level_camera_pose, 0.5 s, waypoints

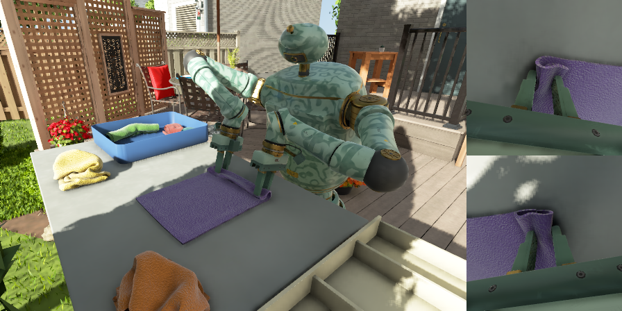R -38 413 850, -21 97 -16, 69 26 68, 23. L 88 414 704, -22 96 -15, -73 -27 -63, 24. Base. Camera 1232, 0 39 92, 100 -1 0
R491603463479597484569526568023 L522604426478596485427473437024 B500500500

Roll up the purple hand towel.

R489603462476595482568530567014 L521603425474595482428469438014
